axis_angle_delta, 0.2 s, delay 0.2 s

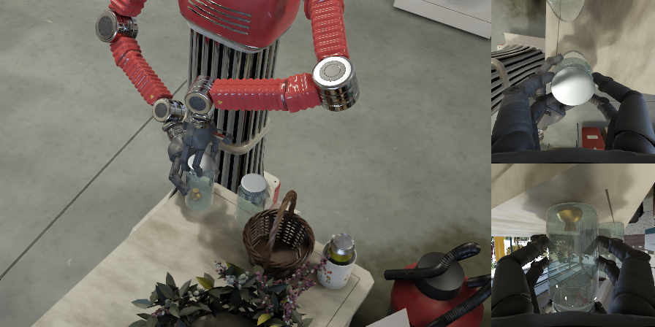R 417 171 824, 46 79 -40, -87 50 1, 68, tips 19 -42 146, 18 41 144, -18 42 146, -18 -44 147. L 421 172 917, 0 2 -100, 99 10 0, 53, tips 19 34 146, 18 -35 146, -18 -33 146, -18 32 145. Camera 1496 862 2237, -62 -32 -71, -54 84 9

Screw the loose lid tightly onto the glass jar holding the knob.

right position: 0.0 0.0 0.0; rotation: 0.58 -0.62 0.53 0.3; gripper: 5.3; thumb: 0.0 3.8 -1.0; index: 0.1 -5.1 -2.1; middle: 0.1 -5.1 -1.8; ring: 0.1 5.2 -2.0
left position: 0.1 -0.1 -0.1; rotation: 0.00 0.01 -1.00 14.3; gripper: 3.8; thumb: -0.1 -3.5 -1.3; index: 0.0 5.0 -2.3; middle: 0.1 4.9 -2.4; ring: 0.0 -4.8 -2.3
